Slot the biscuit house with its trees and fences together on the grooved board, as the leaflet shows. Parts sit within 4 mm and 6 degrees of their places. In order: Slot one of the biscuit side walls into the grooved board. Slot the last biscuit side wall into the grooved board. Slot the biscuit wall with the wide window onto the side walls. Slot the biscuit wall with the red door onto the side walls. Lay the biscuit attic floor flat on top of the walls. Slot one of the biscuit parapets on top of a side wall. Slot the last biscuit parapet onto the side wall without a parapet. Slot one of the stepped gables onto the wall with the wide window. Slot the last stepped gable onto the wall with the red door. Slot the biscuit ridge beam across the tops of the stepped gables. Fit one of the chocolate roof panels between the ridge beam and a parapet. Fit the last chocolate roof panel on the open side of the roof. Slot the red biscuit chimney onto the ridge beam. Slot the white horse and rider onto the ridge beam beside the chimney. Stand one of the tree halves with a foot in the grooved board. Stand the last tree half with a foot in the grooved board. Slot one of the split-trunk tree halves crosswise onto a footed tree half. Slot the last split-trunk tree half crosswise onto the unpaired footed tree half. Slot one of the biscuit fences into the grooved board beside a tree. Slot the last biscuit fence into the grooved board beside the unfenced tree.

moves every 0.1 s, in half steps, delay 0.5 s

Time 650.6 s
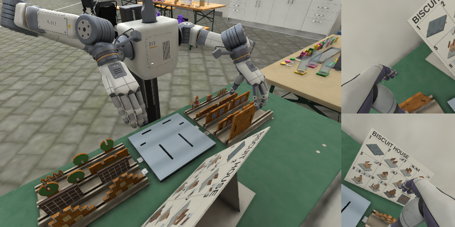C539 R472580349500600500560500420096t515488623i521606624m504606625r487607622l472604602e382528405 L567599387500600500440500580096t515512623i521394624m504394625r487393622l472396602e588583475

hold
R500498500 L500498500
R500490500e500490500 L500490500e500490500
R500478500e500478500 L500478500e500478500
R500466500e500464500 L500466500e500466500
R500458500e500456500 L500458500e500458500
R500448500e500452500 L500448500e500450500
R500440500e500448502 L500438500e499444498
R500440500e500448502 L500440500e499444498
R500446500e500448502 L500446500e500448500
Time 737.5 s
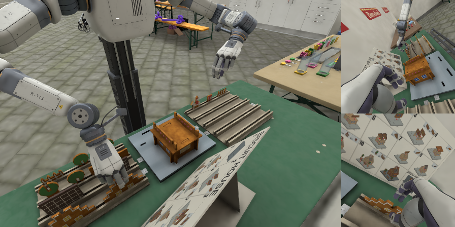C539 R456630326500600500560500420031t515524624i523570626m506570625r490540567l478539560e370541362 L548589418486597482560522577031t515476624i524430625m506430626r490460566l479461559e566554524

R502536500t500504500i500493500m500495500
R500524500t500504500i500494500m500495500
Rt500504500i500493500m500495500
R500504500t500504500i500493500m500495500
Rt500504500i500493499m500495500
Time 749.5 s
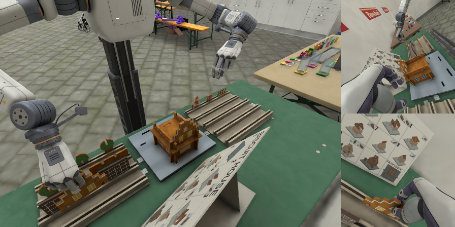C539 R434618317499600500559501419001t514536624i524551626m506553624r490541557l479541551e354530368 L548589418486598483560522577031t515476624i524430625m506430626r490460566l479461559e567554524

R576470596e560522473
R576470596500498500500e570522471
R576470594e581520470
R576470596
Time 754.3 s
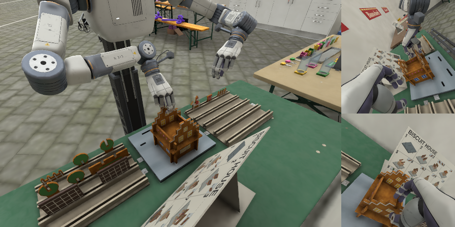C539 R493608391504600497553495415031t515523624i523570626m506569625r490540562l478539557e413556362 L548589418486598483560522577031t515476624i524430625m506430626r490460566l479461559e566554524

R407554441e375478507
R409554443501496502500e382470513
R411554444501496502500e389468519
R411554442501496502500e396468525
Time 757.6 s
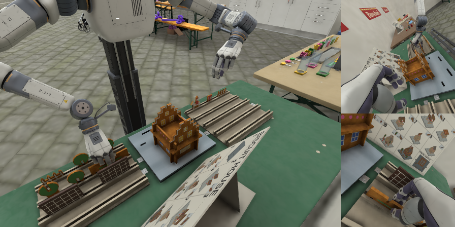C539 R436646355500600499559499420005t515534625i524553626m506554626r490540566l478539559e358544369 L548589418486598483560522577031t515476624i524430625m506430626r490460566l479461559e567554524

R500454500r500500497l500500498e486470499
R502430500500498500500e479460501
R505416503500496500500r500501497l500501498e475452502
R517404506500488500500
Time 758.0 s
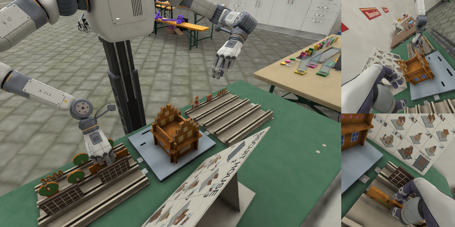C539 R436646355500600499559499420002t515536624i524553626m507554624r490540563l479540556e358544369 L548589418486598483560522577031t515476624i524429625m506430626r490460566l479461559e567554524

R530396511500480500500
R547402517500468500500r499501499l500501498
R557416522500460500500
R564434523500456500500
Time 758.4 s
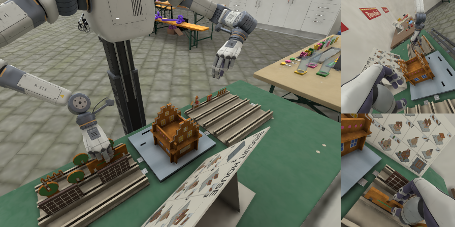C539 R436640355500600499560499420002t515536624i524553626m506553625r490540560l479540554e355540369 L548589418486598483560522577031t515476624i524429625m506430626r490460566l479461559e566554524

R566448524500456500500r500501499
R564462523500456500500
R564468523500456500500e542488471
R564472523500456500500
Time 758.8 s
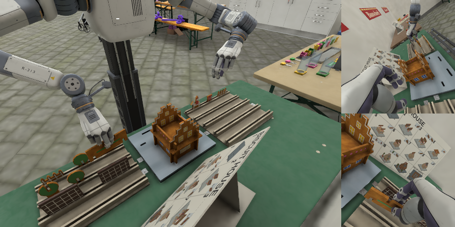C539 R441620357501600499569499427002t515536624i524553626m506554625r490541557l478541552e351531370 L548589418486598483560522577031t515476624i524429625m506430626r490460566l479461559e567554524

R564472523500456500500
R564474523500456500500
R564472523500456500500
R564472523500456498500
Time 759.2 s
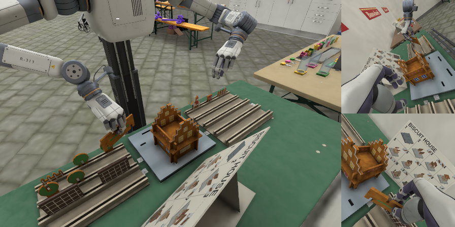C539 R453609362501600499587499450002t515536624i524553626m506554625r490542556l478542551e355529367 L548589418486598483560522577031t515476624i524430625m506430626r490460566l479461559e567554524

R564472523500456498500
R564472525500456500500e570470473
R566470526500454500500e578468475
R564472525500454500500e579472480
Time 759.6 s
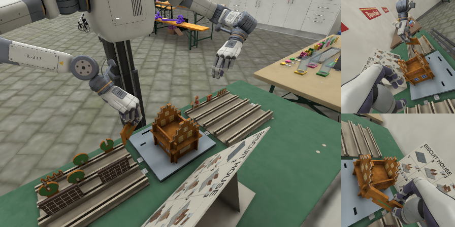C539 R465604366501600499597499477002t515536624i524553626m506554625r490543556l478542551e364526361 L548589418486598483560522577031t515476624i524429625m506430626r490460566l479461559e567554524

R564472523500456500500e575480485 Le500502502
R564472523500456500500
R564472523500456500500
R564478525500456500500t503517494m500494497
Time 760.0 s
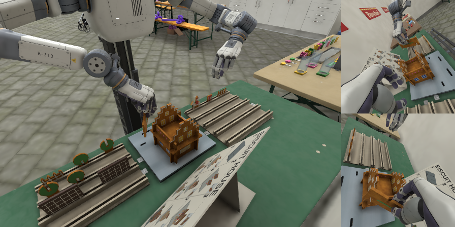C539 R478599371502600499600498505002t515536624i524553626m506554625r490543556l478542551e377522355 L548589418486598483560522577031t515476624i524429625m506430626r490460566l479461559e567554524

R560486524500458498500
R543508518500470498500
R524526510500482500500
R507528504
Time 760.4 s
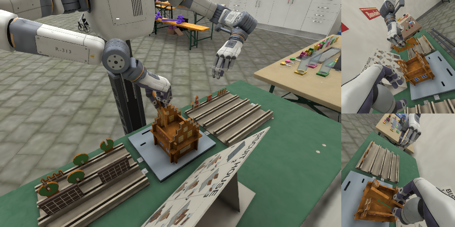C539 R490593375501600499594499534002t515536624i524553626m506554625r490543556l478542551e391518352 L548589418486598483560522577031t515476624i524430625m506430626r490460566l479461559e566554524

hold
hold
hold
hold
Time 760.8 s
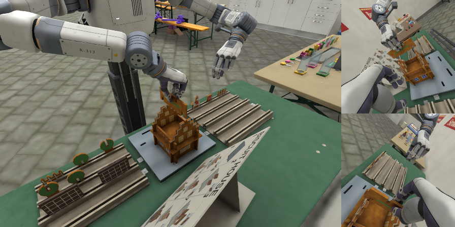C539 R501591379502600500582498557002t515536624i524553626m506554625r490543556l478542551e404521351 L548589418486598483560522577031t515476624i524430625m506430626r490460566l479461559e566554524

R500504500500504498500
R500508500500508498500e498494500
R498514500
R500514500
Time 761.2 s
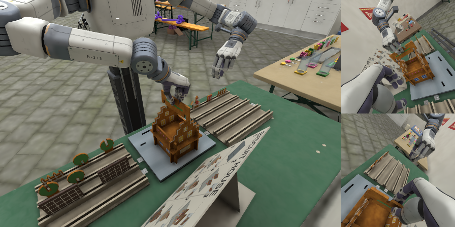C539 R502594380501600500580499560002t515536624i524553626m506554625r490543556l478542551e406524352 L548589418486598483560522577031t515476624i524429625m506430626r490460566l479461559e566554524

R500518500
R500520500
R500530500
R500536500
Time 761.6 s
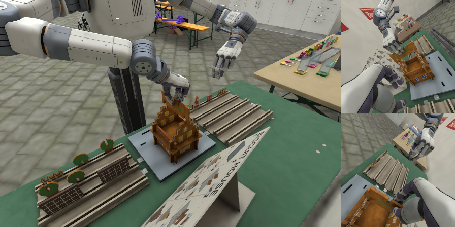C539 R502595380502600500582498558002t515536624i524553626m506554625r490543556l478542551e406524352 L548589418486598483560522577031t515476624i524429625m506430626r490460566l479461559e566554524

R500538500
R500532500
R500520500
R500508500
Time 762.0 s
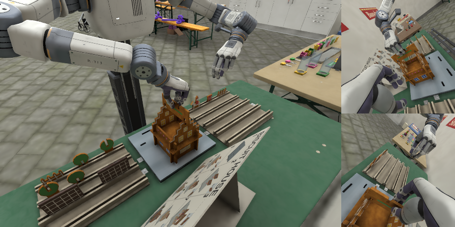C539 R502599380502600500582498557002t515536624i524553626m506554625r490543556l478542551e406525352 L548589418486598483560522577031t515476624i524430625m506430626r490460566l479461559e566554524

hold
hold
Rt501509497i499495498m500497499
R500500500t501500500i500499500m500499500
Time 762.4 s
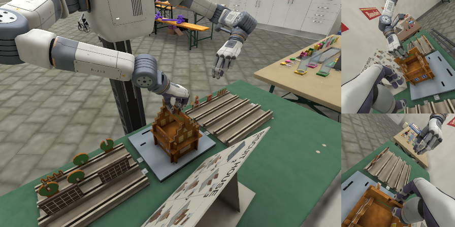C539 R502606380502600500582498557002t515536624i524553626m506554625r490543556l478542551e407529352 L548589418486598483560522577031t515476624i524430625m506430626r490460566l479461559e566554524

Rt500498500i500502500m500502500
Rt500496500i500504500m500504500
Rt500490500i501513500m500512500r500499502l500499501
R500496500t500487500i500517500m500514500r500497503l501498505
R500476500t500493500i499512500r500498506l500499504
R498454500500502500500r500499504l500499503e491470496
R491440494500508500500r500500503l500499504e477458494
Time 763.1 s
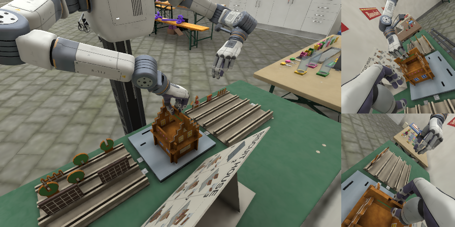C539 R502606380502600500582498557005t515534625i524554626m507555625r490543556l478542551e407529352 L548589418486598483560522577031t515476624i524429625m506430626r490460566l479461559e566554524

R479442485500516500500r500500502l501499504e464456496
R465468475500528500500r500500502e453464497
R453498466502536500500r500500502 Le504496501
R445522462502542500500r500500502l500500501
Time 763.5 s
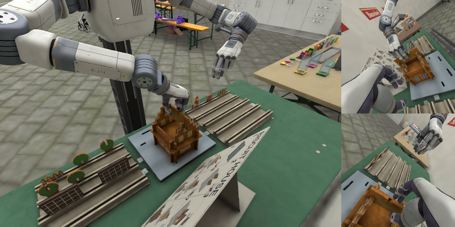C539 R502605380502600500582498557028t515524625i524568626m507567625r490540559l479540554e407529352 L548589418486598483560522577031t515476624i524429625m506430626r490460566l479461559e566554524

R444526458500544500500r500500502
R441532461500544500500
R443530462500544500500
R445528462502544500500
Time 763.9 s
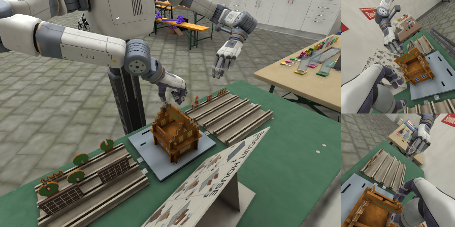C539 R499595377502600500587498549031t515524624i523570626m507570625r490540563l479539559e401521351 L548589418486597482560522577031t515476624i524430625m506430626r490460566l479461559e566554524

R446530460501544502500
R444530458500544502500
R444530460500544502500
R443530462500546500500
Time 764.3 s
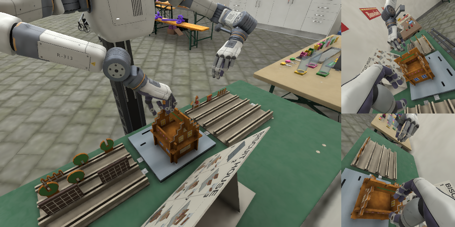C539 R488599370502600499597498523031t515524624i523570626m507570625r490540566l478539559e390519352 L548589418486598483560522577031t515476624i524430625m506430626r490460566l479461559e567553524

R446528460500544500500
R444530460500544500500
R446528460500544500500
R443530462500544502500
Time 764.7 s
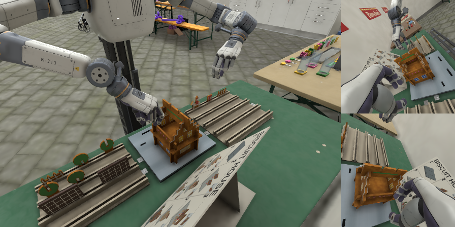C539 R478605363501600500600499494031t515524624i523570626m507570625r490540566l478539560e378523355 L548589418486597483560522577031t515476624i524430625m506430626r490460566l479461559e567553524

R444530460500544502500
R444530460500544500500
R446530460500544500500
R445534462500544500500e485506511
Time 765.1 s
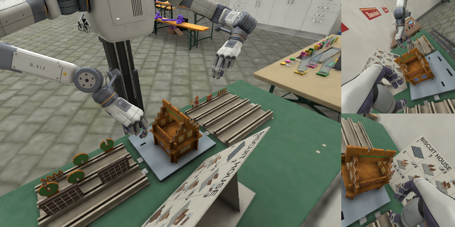C539 R467610355501600500594499466031t515524624i523570626m507570625r490540566l478539560e368528360 L548589418486597483560522577031t515476624i524430625m506430626r490460566l479461559e567553524

R449540463501540502500
R463546475500530502500
R480546487500516500500
R495530497500506500500
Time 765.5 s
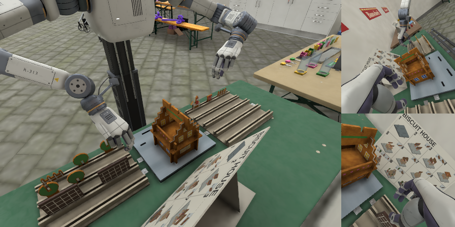C539 R456616348501600500580499440031t515524624i523570626m507570625r490540566l478539560e361532364 L548589418486598483560522577031t515476624i524430625m506430626r490460566l479461559e567553524

R499512498
hold
R500500500
hold
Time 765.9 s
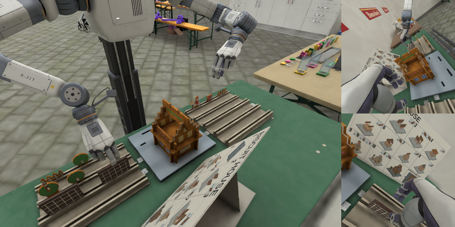C539 R447623341500600500562500422031t515524624i523570626m506570625r490540566l478539560e359533365 L548589418486598483560522577031t515476624i524430625m506430626r490460566l479461559e567553524

R500510500t500505500i500494500m500495500
R500528500
R500542500t500505500i500493500m500495500
R500542500t500505500i500493500m500495500
R500532500i500493500m500495500
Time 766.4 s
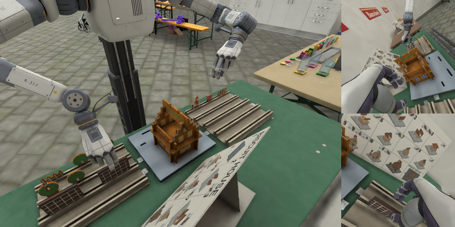C539 R446627341500600500560500420031t515524624i523570626m507570625r490540566l478539560e360535365 L548589418486598483560522577031t515476624i524430625m506430626r490460566l479461559e567553524

R500518502t499504500i500493499m500495500
R500508502t499504500i500493499m500495500
Rt500505500i500494500m500495500
Rt500505500i500495500m500495500
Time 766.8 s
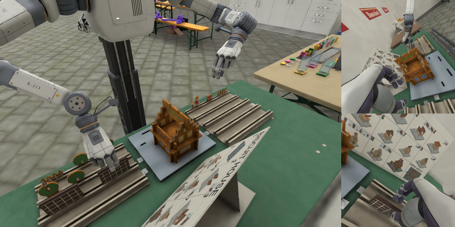C539 R446630341500600500560500420022t515528624i523565626m506565625r490540566l478539560e361538365 L548589418486598483560522577031t515476624i524429625m506430626r490460566l479461559e567553524

Rt500500499i500500499m500495500
Rt500502499i500499499m500497500
Rt501509497i499495498m500498498r500500499
Rt502516495i498491498m499496497r500500497l501500498
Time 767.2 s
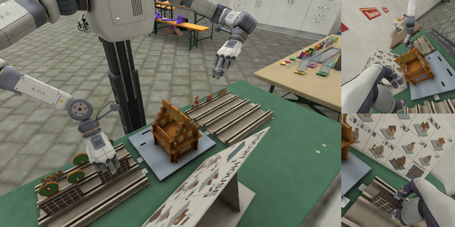C539 R446636341500600500560500420010t515533624i524556625m506559625r490540566l478539560e362540365 L548589418486598483560522577031t515476624i524430625m506430626r490460566l479461559e567553524

Rt502520493i497490496m499494496
R500498500i497490496r500500497l501501497
R500496500t502518494r500500497
R500484500r500500497l501500497
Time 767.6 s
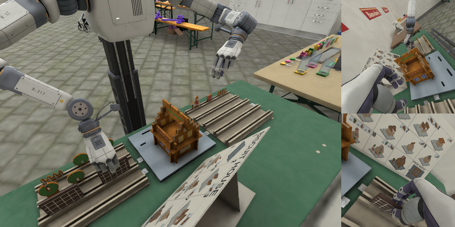C539 R446636341500600500560500420005t515534625i524554625m507553626r490540566l478539560e362540365 L548589418486598483560522577031t515476624i524430625m506430626r490460566l479461559e567553524

R500466500r500500497l500500498
R500444500
R500428500i498489496r500501497l500500498
R505414503500496500500
